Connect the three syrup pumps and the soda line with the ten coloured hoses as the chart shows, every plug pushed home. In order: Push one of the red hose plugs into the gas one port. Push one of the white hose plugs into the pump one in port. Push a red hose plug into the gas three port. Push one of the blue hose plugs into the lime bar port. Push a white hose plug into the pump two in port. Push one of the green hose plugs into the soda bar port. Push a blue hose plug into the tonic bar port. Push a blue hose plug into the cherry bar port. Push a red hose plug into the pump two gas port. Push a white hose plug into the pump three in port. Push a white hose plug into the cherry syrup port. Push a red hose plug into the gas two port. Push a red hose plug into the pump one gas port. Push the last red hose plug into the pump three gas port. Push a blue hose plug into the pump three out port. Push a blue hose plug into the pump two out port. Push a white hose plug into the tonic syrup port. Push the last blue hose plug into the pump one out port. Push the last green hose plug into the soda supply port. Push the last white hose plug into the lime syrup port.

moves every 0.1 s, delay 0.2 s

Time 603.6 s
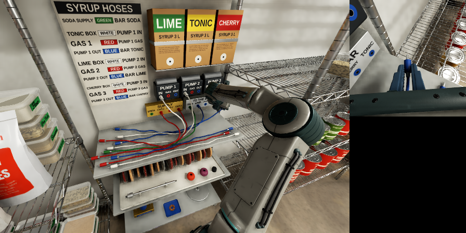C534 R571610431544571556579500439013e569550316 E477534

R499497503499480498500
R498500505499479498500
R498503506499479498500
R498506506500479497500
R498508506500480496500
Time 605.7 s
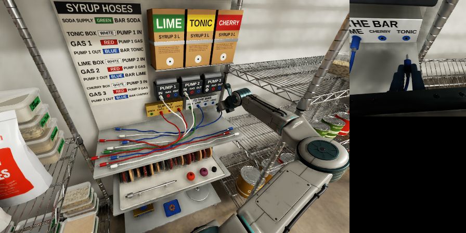C534 R567615439486570570593486533013e595577313 E477534

R496499515
R496500512
R497500509
R497499509
R496499510
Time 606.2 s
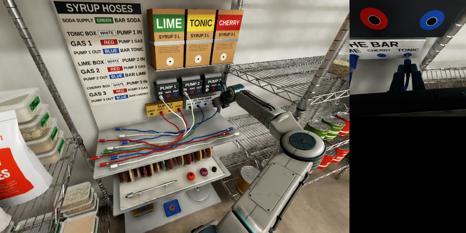C534 R564615449486570570593486533013e591579322 E477534

R496499511
R496499511
R495500512
R496499510
R495499511
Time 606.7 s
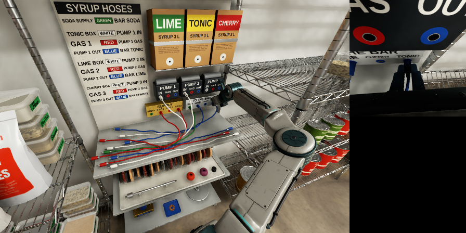C534 R562615452486571569593486533013e588580326 E477534

R495499511
R495499511
hold
hold
R498500504
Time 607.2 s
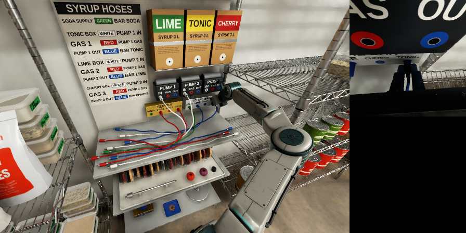C534 R562615453487572568593486533013e587580327 E477534

R501500499
R501500497
R501500498
R500499498
R501499498
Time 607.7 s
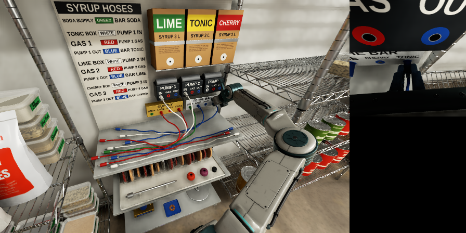C534 R563615452487570570593486533013e589579325 E477534

hold
R501499498
R501500498500500500514
R501500499500500500511
R501500500
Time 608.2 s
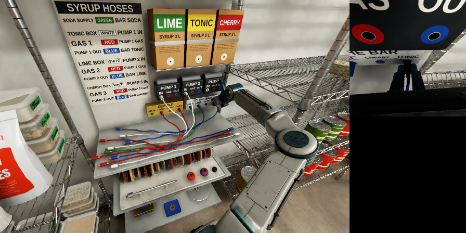C534 R563615452486570570593486533013e589580324 E477534

R499501502
R498500501
R497500500
hold
hold
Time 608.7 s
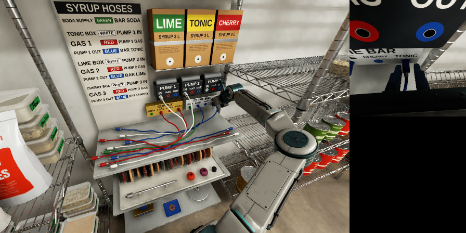C534 R563615452486570570593486533024e589580325 E477534

hold
R504490490
R507480480500501500500
R511474470500506501500
R510479468499512502494e503471468
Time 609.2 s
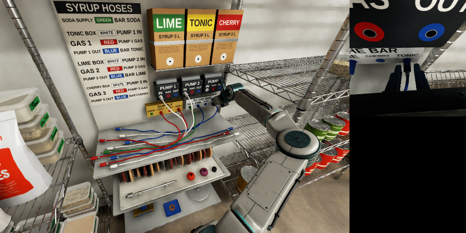C534 R564613450486570570593486533024e589579323 E477534

R509487471499517502500e496468471
R508494477499520502500
R507499480500521503500
R507499480500521503500
R507499480500521503500
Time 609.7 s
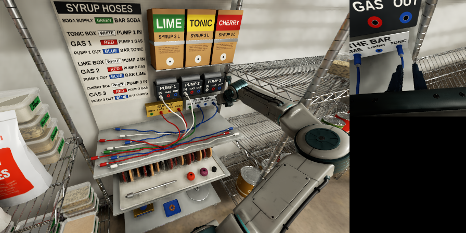C534 R568606437500570571599488512018e589565310 E477534

R506498481500520502500
R506499480500520502500
R507499479500521503500
R506499479501521503500
R507498480501521502500
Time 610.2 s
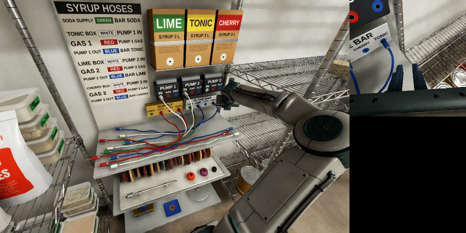C534 R572605426524570567596493473018e579550303 E477534

R506499479501521502500
R506500480501521502500
R505502481501521502500
R504503484501521502500
R503506486501521502500
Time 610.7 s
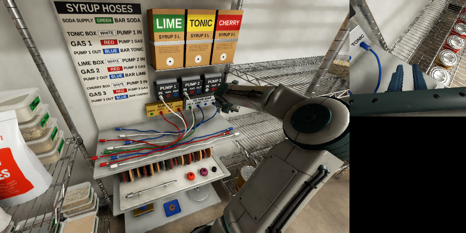C534 R576605416544570556580497440018e568541299 E477534

R502508489501521501500
R500512492500521501500
R499515494500520501500
R498515496500518500500
R498513497500516500500
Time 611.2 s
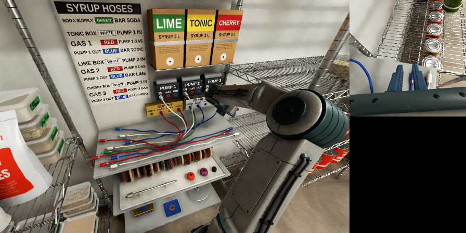C534 R577608410558571540557500418018e562540305 E477534

R498510499500512500500
R499507499500508500500
R500504499500504500500
hold
hold
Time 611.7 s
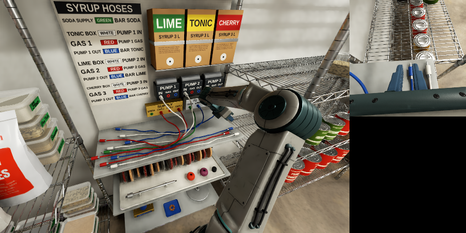C534 R576614409567571524534500406018e561544314 E477534

hold
R502511499
R504522498
R506532498
R505533499500499500500
R503528500
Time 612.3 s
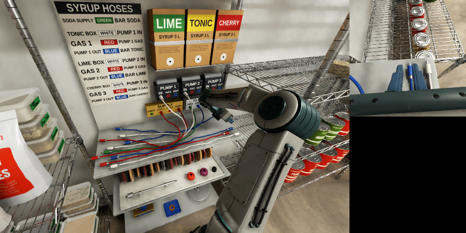C534 R577618408567571524534500406018e562545315 E477534

R502521500
R500512499
R500508499
hold
hold
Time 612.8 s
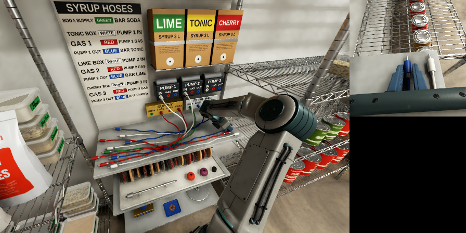C534 R578630408566571525535500406018e565549319 E477534

R500501501500500500482
hold
hold
hold
hold
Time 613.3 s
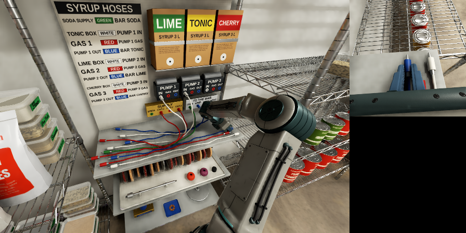C534 R578631408567570525535500406013e565550319 E477534

hold
R500487500
R499473501500498500500
R496464503500492500500
R494467506500486500500
R492474508500482500500
R491481509500480500500
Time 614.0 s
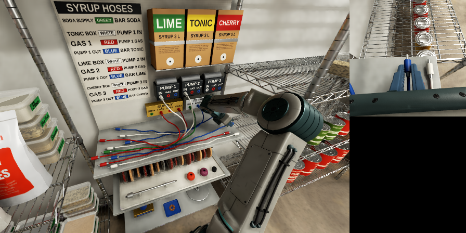C534 R577621409565571529541500409013e564546315 E477534

R490486509500479499500
R490486509500479499500
R490486509500479500500
R491487509500479500500e506496484
R491488509500480500500
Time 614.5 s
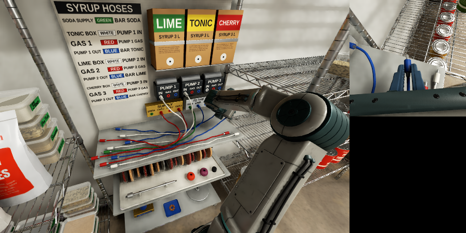C534 R573612413551570549570499428013e565541305 E477534

R489490510500480500500
R490494511500480500500
R490497512500479500500
R489500512500479500500
R489503513500479500500
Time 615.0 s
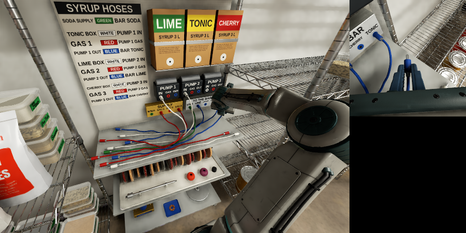C534 R567608418531571564590500457013e570542299 E477534

R489506514500480500500
R488508515500480500500
R487509515500480500500
R488510514500479500500
R489509514500479500500
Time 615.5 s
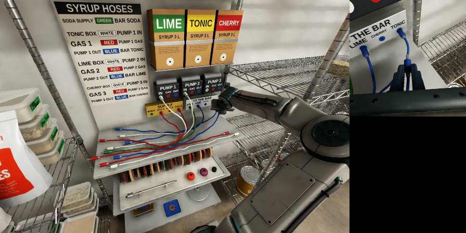C534 R562610424509571570599500487013e582552300 E477534

R489509514500480500500
R489508513500482500500
R490508511500484500500
R493505507500488500500
R496503505500492500500
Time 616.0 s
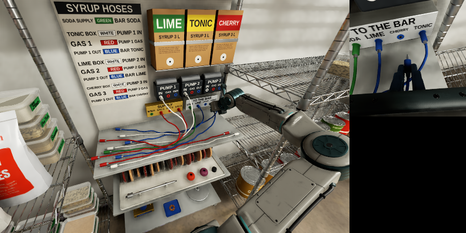C534 R556614431485571569598500522013e593568307 E477534

R497501502
R499501501
hold
hold
hold
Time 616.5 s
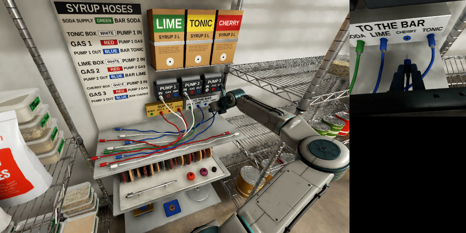C534 R554616434476571567594500534013e596575311 E477534

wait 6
R497498510
R495496519
R493497523
R494498519
R495499514
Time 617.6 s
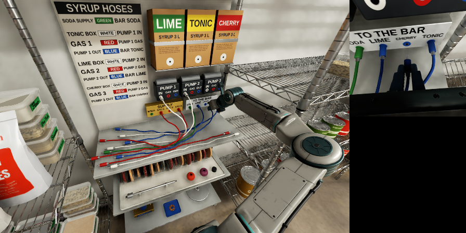C534 R553615438476571566594500533013e594576314 E477534

R496500511
R497500509
R496499510
R496499510
R496499511
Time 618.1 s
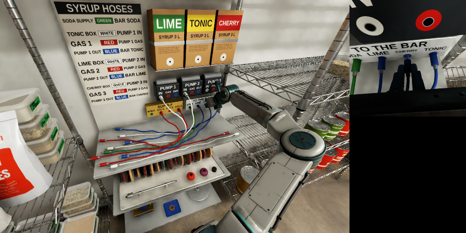C534 R551615445476571566594500533013e590577321 E477534

R496500510
R496500511
R497500509
R496499510
R496499510
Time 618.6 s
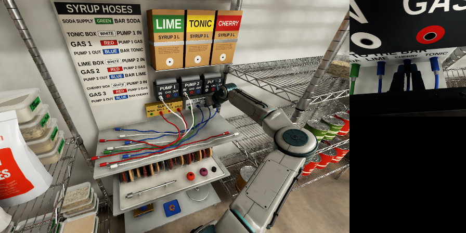C534 R550615448477572565594500534013e588578325 E477534

R496499510
hold
hold
R499500504e504505498
R502500499
R502500497
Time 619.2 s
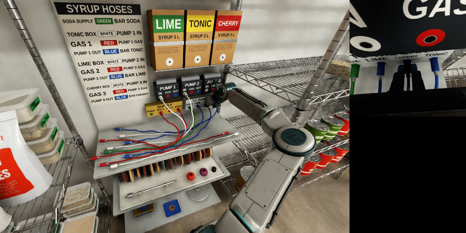C534 R549615448477573565594500534013e587578326 E477534

R502500498
hold
R502499498
hold
hold
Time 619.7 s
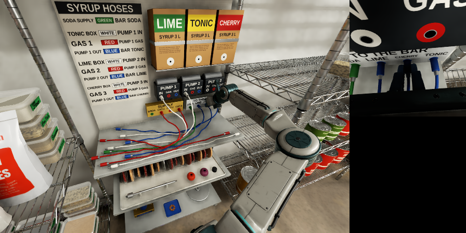C534 R551615447477571567594500533013e589579324 E477534

R502500499500500500514
R502500500500500500511
R501500500
hold
R498500500
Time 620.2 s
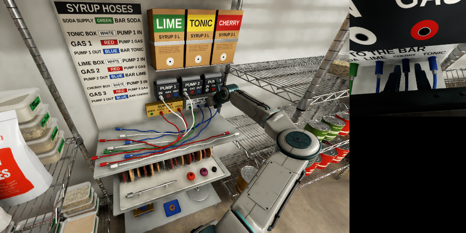C534 R551615447476571567594500534027e590579324 E477534

R498500500
hold
R499500500
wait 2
R503490490
R507481480500501500500
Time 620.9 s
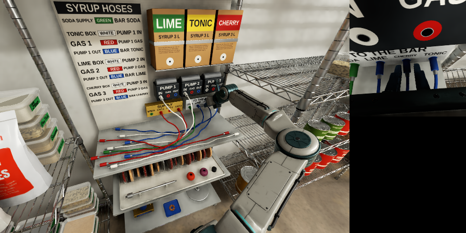C534 R550615447476571567594500534024e589579324 E477534

R512475469500506500500
R512478467500512500494
R511486469500517500500
R509494474500520500500
R508500477500521500500
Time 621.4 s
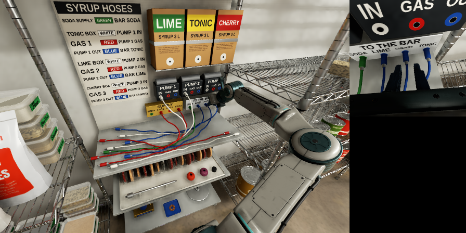C534 R554607437482571568597500526019e591570313 E477534

R508499477500521500500e476463478
R509498477500521500500
R509499478500521500500
R508499477500521500500
R508499477500521501500
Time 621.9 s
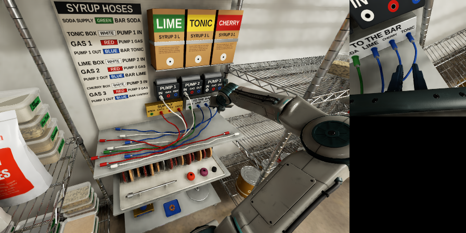C534 R558605426504570571600500494018e581551300 E477534

R509499476499521501500
R508499477499521500500
R508499477500521500500
R508499477500520500500
R508501479500521500500
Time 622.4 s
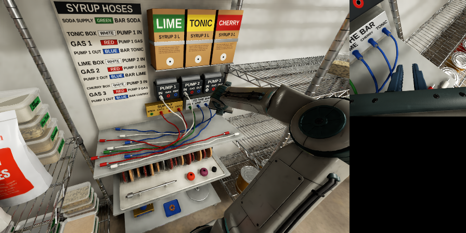C534 R564605413531571563590500456018e566538294 E477534

R506504482500521500500
R504507486500521500500
R504509487500521501500
R503512491500521501500
R502514494500520500500
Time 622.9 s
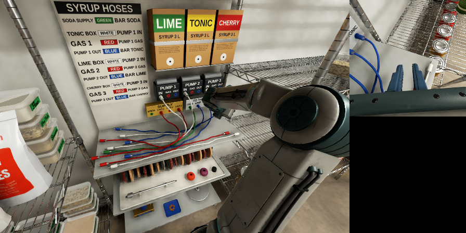C534 R567606404550570550571500429018e555533294 E477534

R501514497499518500500
R500513498499516500500
R500510499500512500500
R500507499500508500500
R500503499500504500500
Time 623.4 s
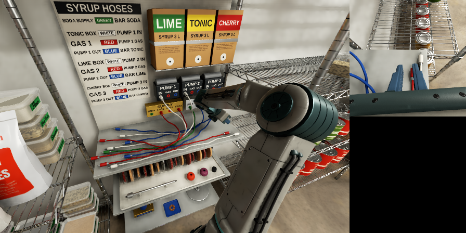C534 R568612400564571530543500410018e555537306 E477534

hold
hold
hold
R503511499
R505523497500501500500
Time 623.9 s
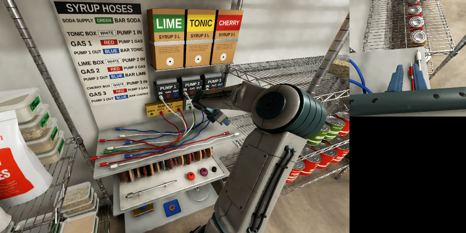C534 R568614400567571524534500406018e555539309 E477534

R507532496
R506533497500501500500
R503528498
R501521499
R500512500
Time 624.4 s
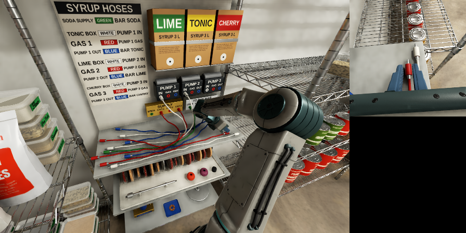C534 R570626399567571523533500405018e559542312 E477534

R500507500
hold
R500501500
R500501500500500500482
hold
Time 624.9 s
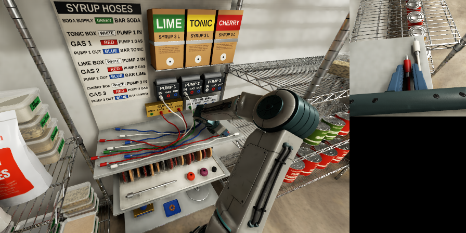C534 R570631398567571523533500406018e561544315 E477534

hold
hold
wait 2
R499488502
R496474505500499501500
R488459511500495500500
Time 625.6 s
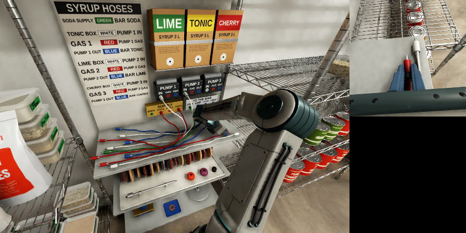C534 R570631399567570523533500406013e561544315 E477534

R480454516500491500500e485486488
R473452520500487500500
R469454521500484500500
R469460520500482500500
R472465518501481499500
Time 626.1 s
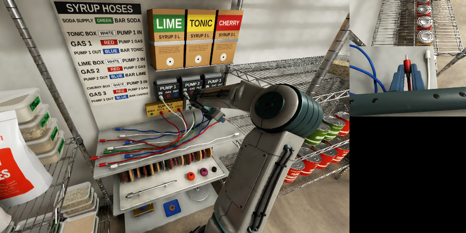C534 R562611406563571532545500411013e555539310 E477534

R476472513501480499500
R480479510500480500500
R483486507500480500500
R486491505500480500500
R487494503500480500500
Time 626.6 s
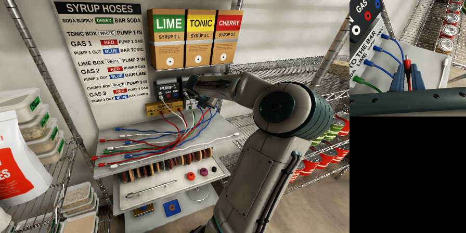C534 R550597413551570549570500428013e553536304 E477534

R487495503500480500500
R487495503500480500500
R488495502500480500500
R488495502500480500500
R488495502500480500500
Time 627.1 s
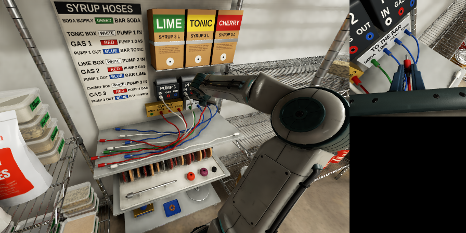C534 R543593415531570564590500456013e558535297 E477534

R488495503499481500500
R488495502500481500500
R487495502500480500500
R488495501500480500500
R488495502500480500500
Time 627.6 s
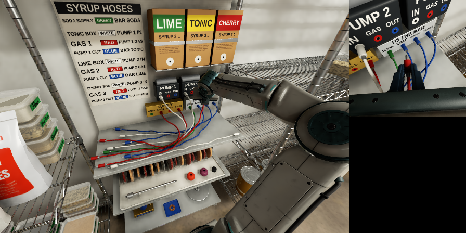C534 R536590416506571571600500492013e570541295 E477534

R488495502500481500500
R489495502500483500500
R491496501500485500500
R493497501500489500500
R495498500500492500500
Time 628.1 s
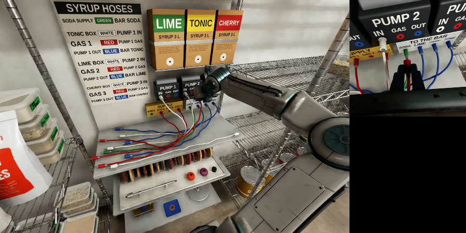C534 R530588417483571569597500524013e582552299 E477534

hold
R499500500
hold
hold
R499499511e498505513
R497498522
